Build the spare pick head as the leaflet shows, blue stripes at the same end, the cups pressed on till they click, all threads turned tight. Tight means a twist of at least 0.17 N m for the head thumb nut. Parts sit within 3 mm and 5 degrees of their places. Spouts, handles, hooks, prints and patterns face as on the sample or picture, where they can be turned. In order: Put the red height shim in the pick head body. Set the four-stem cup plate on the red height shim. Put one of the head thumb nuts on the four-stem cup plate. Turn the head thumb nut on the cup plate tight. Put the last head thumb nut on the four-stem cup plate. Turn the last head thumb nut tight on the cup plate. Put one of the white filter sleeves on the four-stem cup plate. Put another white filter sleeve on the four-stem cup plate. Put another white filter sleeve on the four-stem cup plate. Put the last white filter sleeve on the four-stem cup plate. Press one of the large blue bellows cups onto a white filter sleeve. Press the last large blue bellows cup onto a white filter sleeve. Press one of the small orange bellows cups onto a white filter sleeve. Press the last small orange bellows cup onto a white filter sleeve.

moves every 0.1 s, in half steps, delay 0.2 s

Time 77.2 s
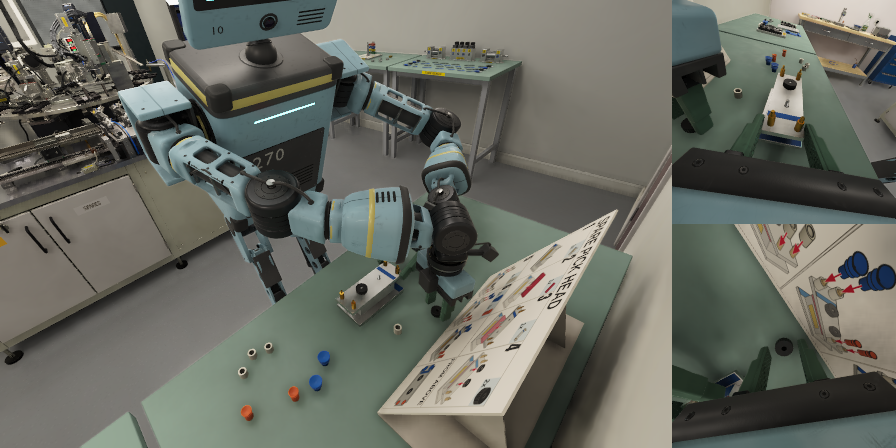C537 R540641355500600500539500408038e465577369 L518634379431537438433500575054e569593486

hold
R500502500
hold
hold
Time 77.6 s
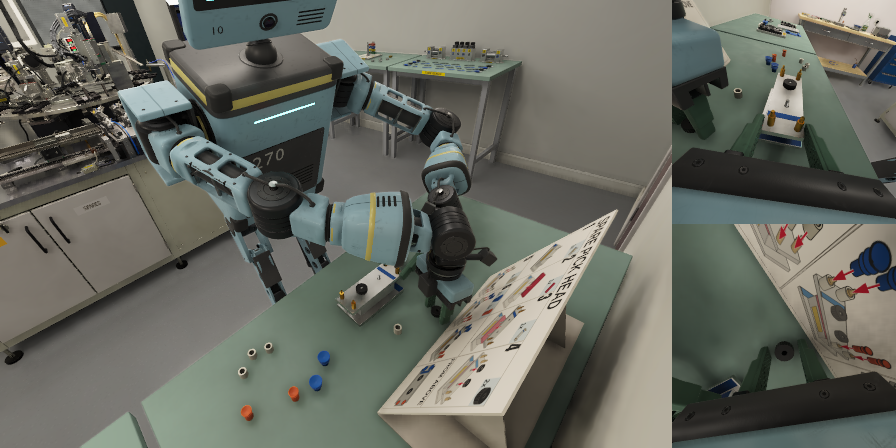C537 R540642355500600500539500408038e465577370 L518634379431537438433500575054e569593486

R502500499498500501462
hold
hold
hold
hold
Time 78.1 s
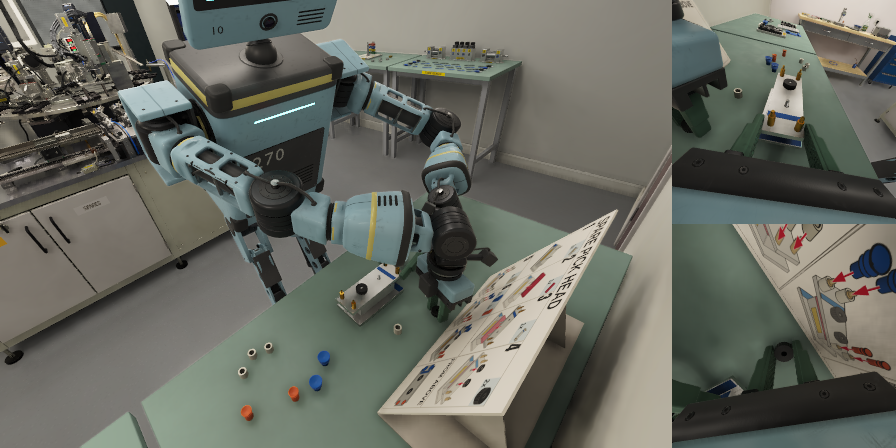C537 R540642355499600499539500408024e465577370 L518634379431537438433500575054e569593486

hold
R498486501
R497470503502496499500
R493464504502478499500
R488468505500456500500
R485470507498434501500
